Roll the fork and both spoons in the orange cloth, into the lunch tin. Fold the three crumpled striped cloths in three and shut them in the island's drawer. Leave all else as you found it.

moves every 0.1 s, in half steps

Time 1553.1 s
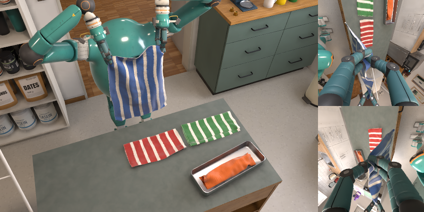C550 R442695478532587462471548583000t500495646i512502645m488505647e365684473 L497695497499587451529453417000t500495641i512494649m488495647e557670564

hold
hold
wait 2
R498500500500500502500 L504500499500498498500
R496500499499502504500e498490509 L506500501501498496500
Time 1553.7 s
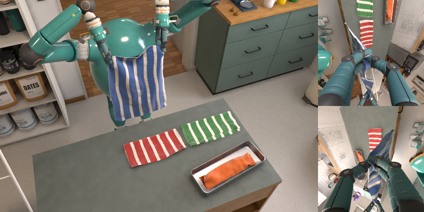C550 R442695477531587462470547583000t500495646i512502645m488505647e365684473 L498695497500587451529453417000t500495641i512495649m488495647e557670564

R496500499499502506500e494484513 L505500503501498496500
R496498499499502504500e494488511 L505500503501498496500
R495500497499504504500e497492507 L506502501501498496500
R495498497497504505500e498486511 L506498501501498496500
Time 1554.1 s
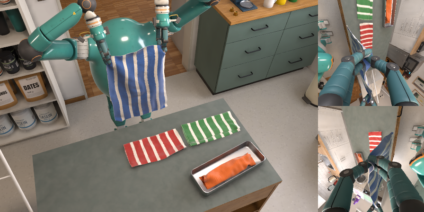C550 R441695477527587460471547583000t500495646i512502645m488505647e364681476 L499695498504587452529453417000t500495641i512494649m488495647e556669564

R495502497499502506500e496488511 L506500501501496496500
R494500499499502506500e496488511 L504500501501496496500
R494496501497502505500e493484516 L503496504
R495504497499504504500e499492506 L506504501502498498500
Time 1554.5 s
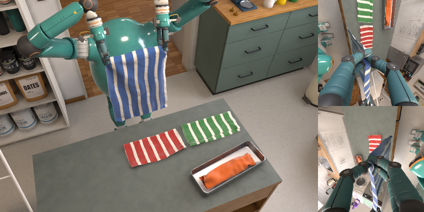C550 R439695477523588458470547583000t500495646i512502645m488505647e363678478 L500695498507588453529453417000t500495641i512494649m488495647e556669564

R496498499499504504500e498490509 L507498503501498496500
R495498497499502504500e498488511 L507500503501498496500t500483489
R500500500500500500500e500498500 L500500500500500500500
R500504500e505508493 L500504498500500500500
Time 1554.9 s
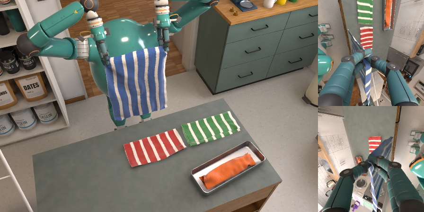C550 R439696476521588458471546584000t500495646i512502645m488505647e363677479 L501696498508588453529453417000t500495641i512494649m488495647e556669563

R500500500500500500500e504502497 L500498500
hold
hold
hold
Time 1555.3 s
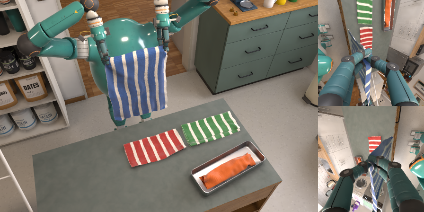C550 R439695476521588458471547583000t500495646i512502645m488505647e363677479 L501695498509588453529452417000t500495641i512494649m488495647e555669563

hold
hold
hold
Li500526485
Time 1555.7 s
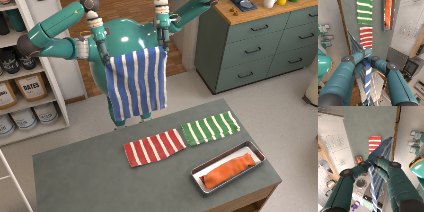C550 R439695476521588458471547583000t500495646i512502645m488505647e364677479 L501695498509588453529452417000t500495641i512494649m488495647e555669563

R498498500498500502500 L500498500502498500500
hold
hold
R500500500
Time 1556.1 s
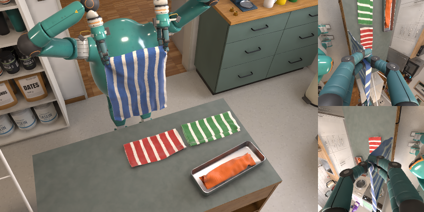C550 R439695476520588457470547583000t500495646i512502645m488505647e364677479 L501695498509588454530453417000t500495641i512494649m488495647e555668563

hold
hold
hold
hold
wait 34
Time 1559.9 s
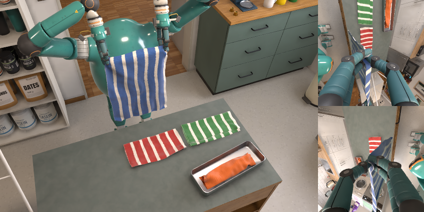C550 R439695476520588457470547583000t500495646i512502645m488505647e364677479 L501695498509588454530453417000t500495642i512494649m488494647e555668563

hold
hold
hold
hold
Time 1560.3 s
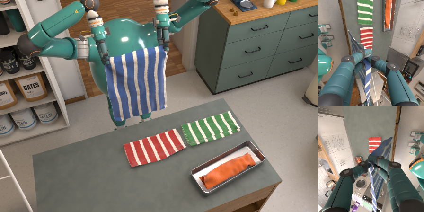C550 R439695476520588457470547583000t500495646i512502645m488505647e364677479 L501695498509588454530453417000t500496642i512494649m488494647e555668563

hold
hold
hold
hold
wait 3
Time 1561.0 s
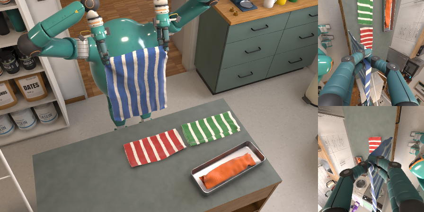C550 R439695476520588457470547583000t500495646i512502645m488505647e364677479 L501695498509588454530453417000t500496642i512494649m488494647e555668563

hold
hold
hold
hold
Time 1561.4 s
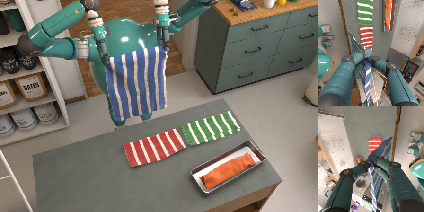C550 R439695476520588457470547583000t500495646i512502645m488505647e364677479 L501695498509588454530453417000t500496642i512494649m488494647e555668563

Lt500482488
hold
B500498500
B500494500
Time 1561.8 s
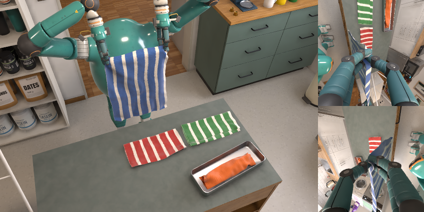C550 R439695476520588457470547583000t500495646i512502645m488505647e364676479 L501695498509588454530453417000t500496642i512495649m488494647e555668563

B501487500
B502480500
B502474500
B502470500
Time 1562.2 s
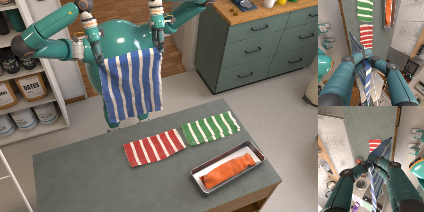C550 R432695473520588457470547583000t500495646i512502645m488505647e357676475 L494695495509588454530453417000t500496642i512495649m488494647e547668560

L498500500 B502467500
B502467500
B502467500
B502469500
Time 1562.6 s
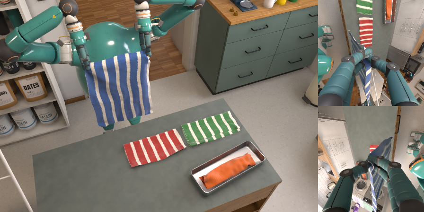C550 R418695467520588457470547583000t500495646i512502645m488505647e343676469 L480695489509588454530453417000t500496642i512495649m488494647e534668554

B502473500
B502478500
B501484500
B501491500
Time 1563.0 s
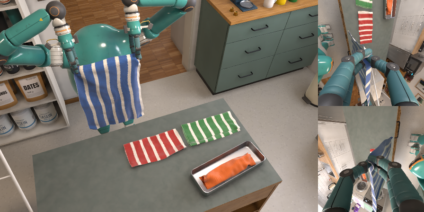C550 R409695463520588457470547583000t500495646i512502645m488505647e334677465 L470695484509588454529453417000t500496642i512495649m488494647e525668549

hold
hold
B500500500
hold
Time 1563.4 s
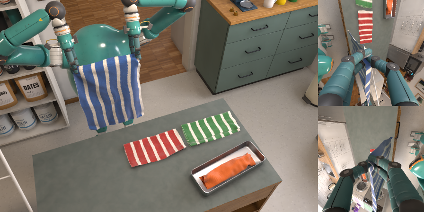C550 R409695463520588457470547583000t500495646i512502645m488505647e333677465 L471695484509588454530453417000t500496642i512495649m488494647e524668549

hold
hold
hold
hold
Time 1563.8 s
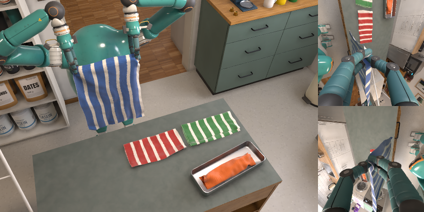C550 R408695462520588457470547583000t500495646i512502645m488505647e333677465 L470695484509588454530453417000t500496642i512495649m488494647e524668549

hold
hold
hold
hold
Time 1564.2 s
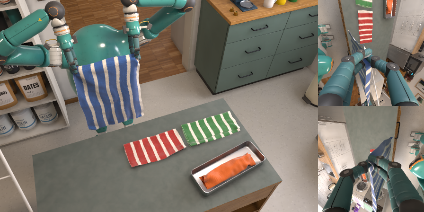C550 R408695462520588457470547583000t500495646i512502645m488505647e333677465 L470695484509588454530453417000t500496642i512495649m488494647e524668549

hold
hold
hold
hold
hold
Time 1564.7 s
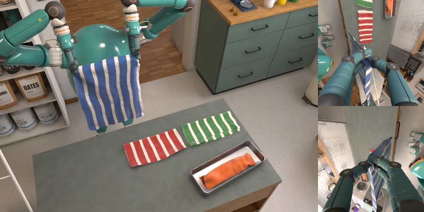C550 R408695462520588457470547583000t500495646i512502645m488505647e333677465 L470695484509588454530453417000t500496642i512495649m488494647e524668549

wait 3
R498500500 L498500500
R485502497e480498510 L485502497
R470506494e461500520 L471506496500500498500
R462506493498500500500e459506518 L460506495500498498500
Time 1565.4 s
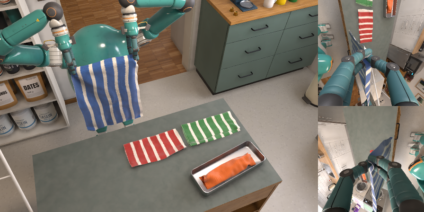C550 R406696462520588457470547583000t500495646i512502645m488505647e329677467 L467696483510588454529453417000t500496642i512495649m488494647e522667547

R462506493 L460506495500498498500
R466508492 L464508495
R468508492498502502500 L466508494500500498500
R466506492 L464506495
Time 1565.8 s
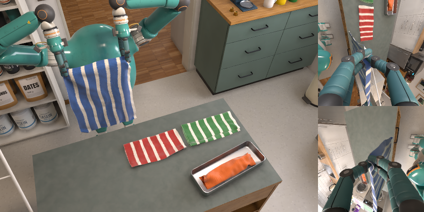C550 R398697460519588456470548583000t500495646i512502645m488505647e322680469 L459697482512588454529452417000t500496642i512494649m488494648e517664543

R464506493 L462506495500498498500
R462506493 L462506495
R464506493498502500500 L464506495
R466506492 L464506495498500498500
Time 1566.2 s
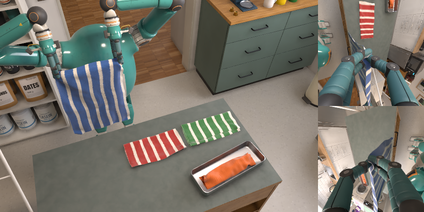C550 R390699458519587455471549582000t500495646i512502645m488505647e314683472 L451699481513588454530452417000t500496642i512494649m488494648e510661538

R466506494 L464506495
R464508495 L464506495500500498500
R464508493498500502500 L464508495500498498500
R464506493 L464508495
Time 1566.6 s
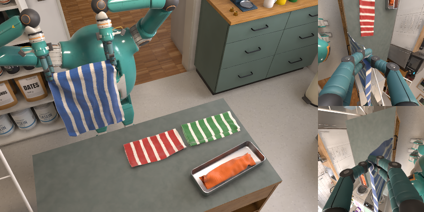C550 R382700457518587454471549582000t500495646i512502645m488505647e307687475 L443700480515587453529451418000t500496642i512494649m488494648e503658534

R466506492 L464506495
R466506492498502500500 L464506495500500498500
R464506493 L462506495e462488491
R464506493 L462506495500498498500
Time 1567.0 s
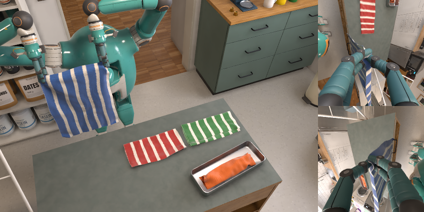C550 R374701455517587453471550582000t500495646i512502645m488505647e301691480 L435702479516587453529450418000t500496642i512494649m488494648e496656531

R468506494 L466506494
R481504496498500502500 L481506496
hold
hold
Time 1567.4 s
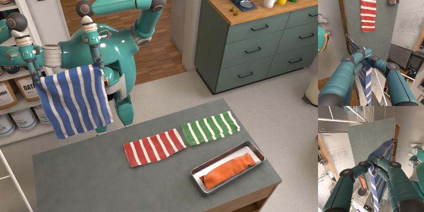C550 R370702454517587453471550581000t500495646i512502645m488505647e298693483 L430703478517587453529450418000t500496642i512494649m488494648e491655530

hold
R498500500
hold
hold
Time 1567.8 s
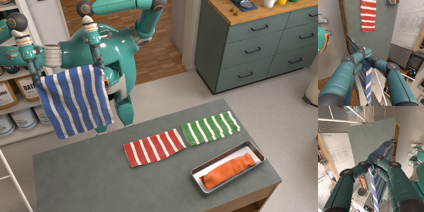C550 R370702454517587453471550581000t500495646i512502645m488505647e298693483 L430703478516587453529450418000t500496642i512494649m488494648e491655530

L500500500
hold
hold
hold
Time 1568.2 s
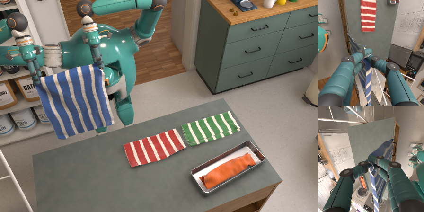C550 R370702454517587453471550581000t500495646i512502645m488505647e298693483 L430703478516587453529450418000t500496642i512494649m488494648e491655530

hold
hold
hold
hold
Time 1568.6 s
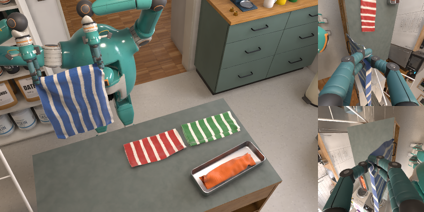C550 R370702454517587453471550581000t500495646i512502645m488505647e298693483 L430703478516587453529450418000t500496642i512494649m488494648e491655530

hold
R500502500
R498512502 L498510502
R496522503500502500500 L497522505
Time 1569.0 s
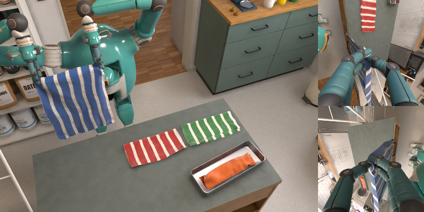C550 R370703454517587453471550581000t500495646i512502645m488505647e297693484 L430703478516587453529450418000t500496642i512494649m488494648e491655529

R496526503 L497526505
R496526503 L498526502
R498526502 L500528502
R498528500502500500500 L500528502
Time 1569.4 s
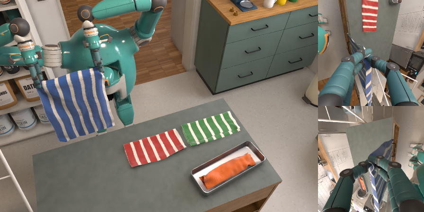C550 R369709455516587453471550582000t500495646i512502645m488505647e295695486 L429709479516587453529450418000t500496642i512494649m488494648e491656528

R498530500 L500528500500502498500
R500530498 L500530498
R500526498 L500528498500500500500
R501522496 L502522498
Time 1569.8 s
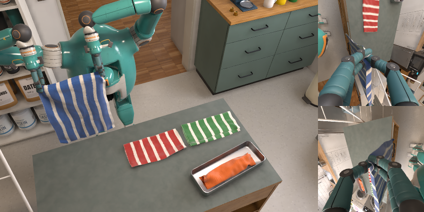C550 R369716454516587453471550582000t500495646i512502645m488505647e292697489 L429715478517586452528450418000t500496642i512494649m488494648e491657526

R502514491 L505514493502500500500
R505508485502500500500 L505508485504500501500
R508504476502500502500 L508504476
R510504469502500502500 L511504471502500502500
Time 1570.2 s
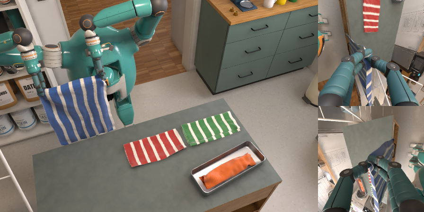C550 R370718451516587454471549583000t500495646i512502645m488505647e293697488 L430718475516587454529451418000t500496642i512495649m488494648e492659524

R510504469502500502500 L512504469502500502500
R510502469502500502500 L510502469502500502500
R509504474504500501500 L509502472502500502500
R507506474 L509504474504500501500
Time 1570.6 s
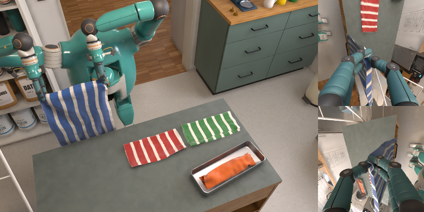C550 R372719445515589457471546584000t500495646i512502645m488505647e296697483 L433718469515589456529453417000t500496642i512495649m488494648e494661521

R509506474502500502500e512494488 L510506476
R509506474502500502500 L510506476502500502500e503506493
R508506476502500502500 L510506476502498502500
R506508478 L508506478502498500500
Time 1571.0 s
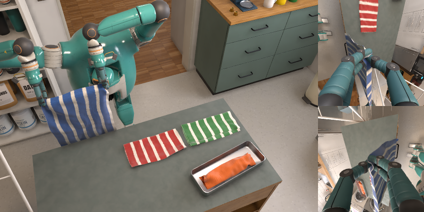C550 R374720439514590459470544585000t500495646i512502645m488505647e299696479 L435720463514590458530456415000t500496642i512495649m488494648e494663519

R506510478504500499500 L506512478504500499500
R506512478504500501500 L508512478504500501500
R506514480502500502500 L508516480
R506516480502500502500 L508516480502500502500
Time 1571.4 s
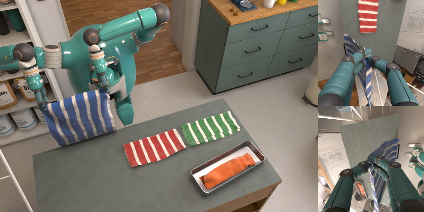C550 R376723435514591461470541586000t500495646i512502645m488505647e301696477 L436723459514591461530458414000t500496642i512495649m488494648e494666516

R507518482 L507518482502500502500
R507520482502500502500 L505520483502500502500
R505522483 L505522483502500502500
R505524483504502499500 L507524482504500501500
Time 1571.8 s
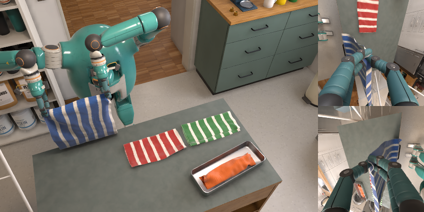C550 R377727431513592463469539587000t500495646i512501645m488505647e302697474 L437727455513592463531460413000t500496642i512495649m488494648e495669513

R505526485 L507524484
R505526485502500502500 L506524487502500502500
R502516491 L503516493
hold
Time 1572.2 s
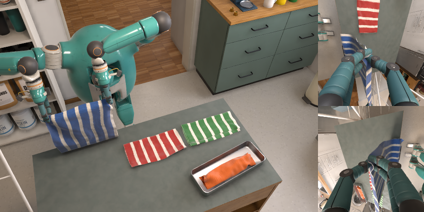C550 R378732428512593465470537588000t500495646i512501645m488505647e303699472 L439732452512593465531463413000t500496642i512495649m488494648e496671510

hold
hold
hold
hold
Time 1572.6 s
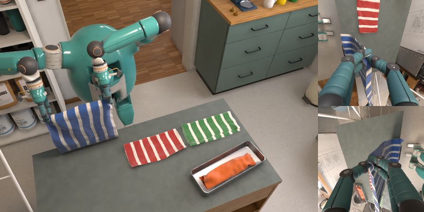C550 R378732428512593465470537588000t500495646i512501645m488505647e303699472 L439732452512593464531462413000t500496642i512495649m488494648e496671510

hold
L500500500
R498500498
R500500498
